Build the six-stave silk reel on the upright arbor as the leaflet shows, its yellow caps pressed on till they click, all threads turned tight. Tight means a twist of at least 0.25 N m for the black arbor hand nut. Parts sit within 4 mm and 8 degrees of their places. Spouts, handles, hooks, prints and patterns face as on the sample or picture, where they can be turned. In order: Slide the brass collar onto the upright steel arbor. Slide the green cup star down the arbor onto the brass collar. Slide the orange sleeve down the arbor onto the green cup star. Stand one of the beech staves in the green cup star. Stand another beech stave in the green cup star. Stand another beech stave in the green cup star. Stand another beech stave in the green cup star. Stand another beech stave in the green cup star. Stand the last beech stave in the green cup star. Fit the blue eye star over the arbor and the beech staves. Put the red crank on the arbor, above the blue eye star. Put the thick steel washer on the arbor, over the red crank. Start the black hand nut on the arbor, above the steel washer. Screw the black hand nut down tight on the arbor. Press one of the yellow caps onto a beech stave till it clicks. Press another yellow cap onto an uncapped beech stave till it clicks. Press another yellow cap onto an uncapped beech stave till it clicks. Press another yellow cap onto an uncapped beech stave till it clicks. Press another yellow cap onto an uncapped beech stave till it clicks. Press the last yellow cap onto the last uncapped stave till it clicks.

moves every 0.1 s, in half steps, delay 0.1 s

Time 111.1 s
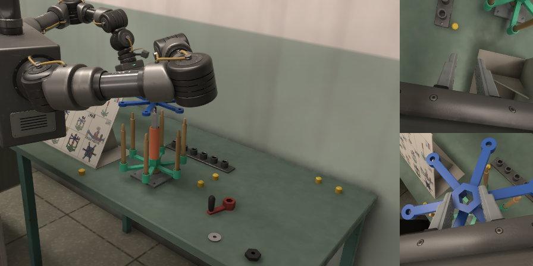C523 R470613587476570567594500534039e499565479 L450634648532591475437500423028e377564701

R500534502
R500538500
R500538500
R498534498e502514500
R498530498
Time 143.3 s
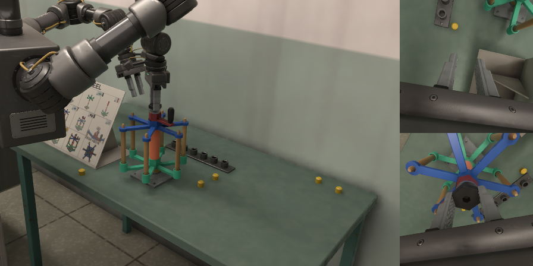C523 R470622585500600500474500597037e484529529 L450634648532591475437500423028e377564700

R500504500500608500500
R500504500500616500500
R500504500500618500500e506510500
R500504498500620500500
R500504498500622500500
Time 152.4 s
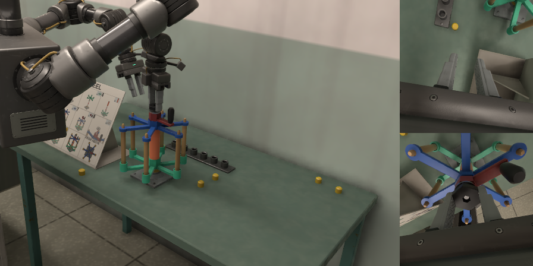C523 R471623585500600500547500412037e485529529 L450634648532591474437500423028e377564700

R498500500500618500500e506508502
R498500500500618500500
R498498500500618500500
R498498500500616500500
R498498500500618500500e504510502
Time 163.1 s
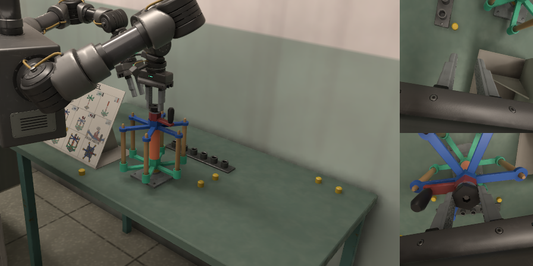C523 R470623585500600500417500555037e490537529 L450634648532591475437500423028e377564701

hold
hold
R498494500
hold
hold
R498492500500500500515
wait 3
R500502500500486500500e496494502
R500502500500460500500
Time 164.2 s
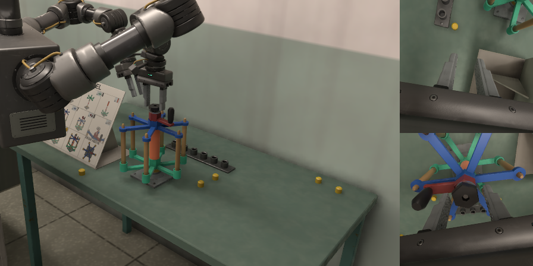C523 R470622585500600500417500555052e489536529 L450634648532591475437500423028e377564700

R500502500500430500500
R498500500500404500500
R498500500500390500500e492488500
R500500498500384500500
R500500498498382500500
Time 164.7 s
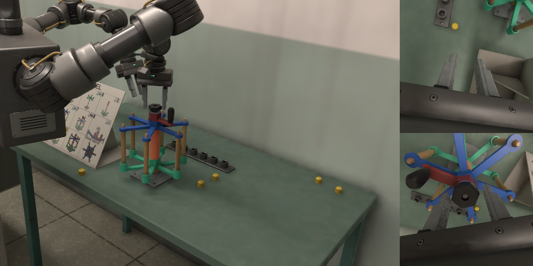C523 R470623585500600500400500498052e488534529 L450634648532591475437500423028e377564701

R500498500500382500500
R500498500500382500500e492488502
R500500500500384500500
R500500498500382500500
R500500500500382500500e492488500
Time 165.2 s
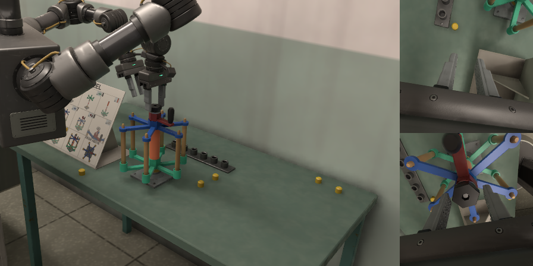C523 R470622585500600500446500416052e487532529 L450634648532591475437500423028e377564700

R500498500500382500500
R500500500500382500500
R500500500500382500500e492490500
R500500500500382500500
R500498500500382500500
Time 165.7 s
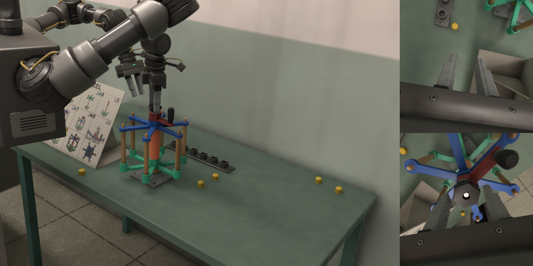C523 R470623585500600500540500408052e485530529 L450634648532591475437500423028e377564700

R498500500500382500500e492488500
R500500500500382500500
R500500500500380500500
R500498500500380500500
R500500498500382500500e490488500
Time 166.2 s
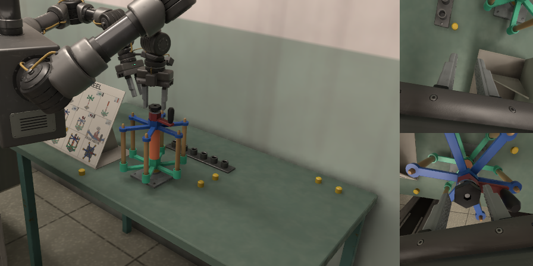C523 R470622585500600500598500482052e483527530 L450634648532591475437500423028e377564700

R500500498500382500500
R500500500500384500500
R498500500500382502500e492488502
R500500500500382502500
R500498500500388500500
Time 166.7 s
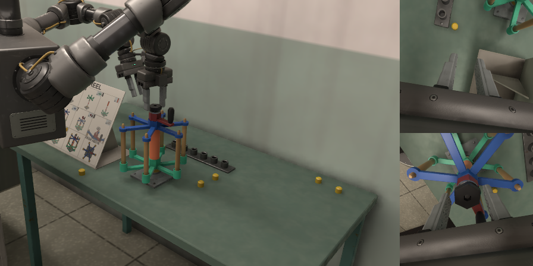C523 R470623585500600500569500572052e481525530 L450634648532591475437500423028e377564700

R500500500500402500500
R500500500500430500500
R500500500500462500500
hold
hold
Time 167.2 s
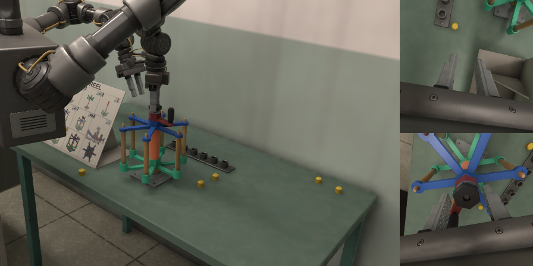C523 R470623585500600500506500600052e480523530 L450634648532591475437500423028e377564701

hold
hold
hold
R500502500
hold
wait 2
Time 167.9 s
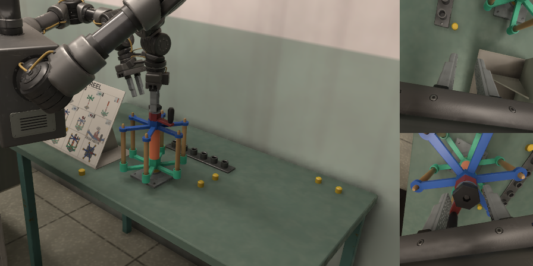C523 R470623585500600500506500600052e480523530 L450634648532591475437500423028e377564700

R500500498500500500460
R500500498500500500460
R500500500500500500460
R500500498500500500462
hold
hold
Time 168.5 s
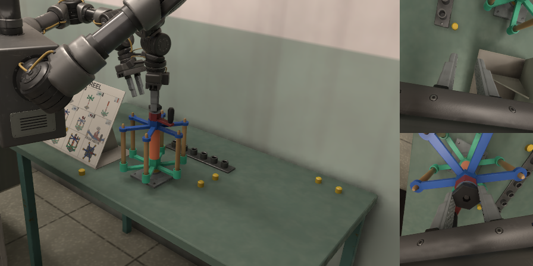C523 R470623585500600500506500600037e480523530 L450634648532591474437500423028e377564701

R500500498500514500500
R500500498500540500500e498500502
R500500498500570500500
R500500498500596500500
R500500498500610500500
R500500498500618500500e506508500
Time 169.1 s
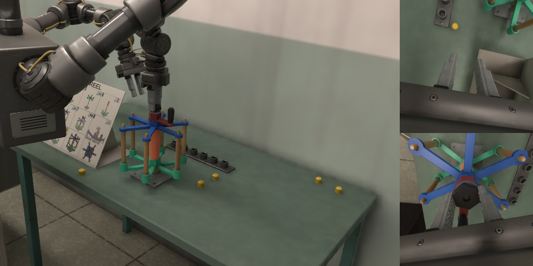C523 R470623586500600500543500590037e481524530 L450634649532591474437500423028e377564701

R500500498500618500500
R500500498500620500500
R500500496500618500500
R498500496500618500500e506508498
R498500496500618500500
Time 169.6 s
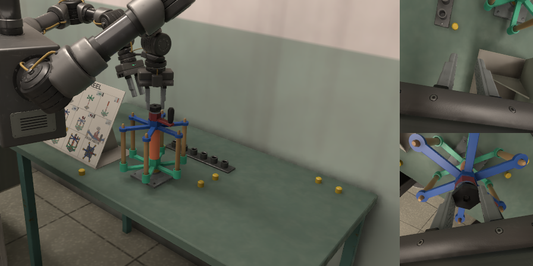C523 R470623586500600500599500513037e483527530 L450634649532591474437500423028e377564701

R498500496500620500500
R498500496500618500500
R496500496500618500500e506508500
R496500498500616500500
R496500498500618500500
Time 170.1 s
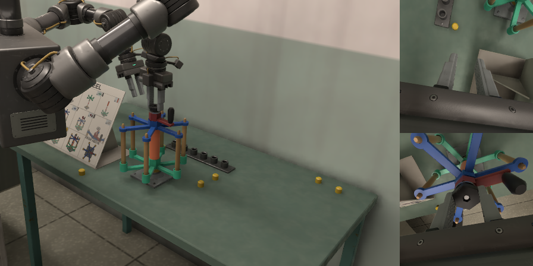C523 R471623586500600500566500425037e485529529 L450634648532591474437500423028e377564700

R496500498500618500500
R496500498500618500500e504508500
R496500498500618500500
R496498500500618500500
R496498500500618500500e506508502
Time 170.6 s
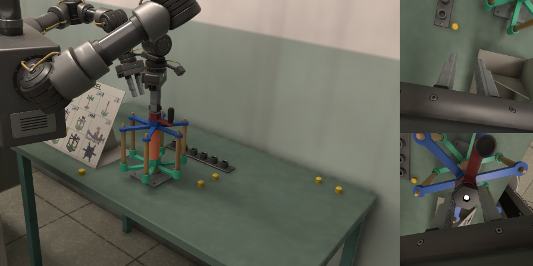C523 R471623585500600500484500401037e486531529 L450634648532591474437500423028e377564700

R496498500500618500500
R496498500500620500500
R496498500500618500500e504508502
R496498502500618500500
R498498502500618500500
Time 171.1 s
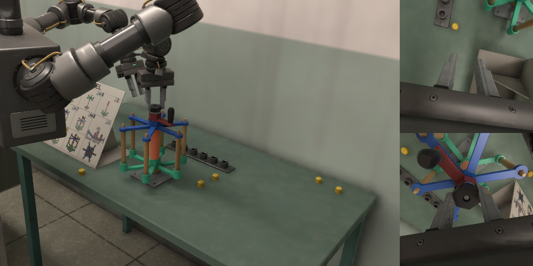C523 R471623585500600500405500469037e488534529 L450634648532591475437500423028e377564700

R498498502500612500500e504508502
R498498502500596500500
R498498502500570500500
R500498502500538500500
hold
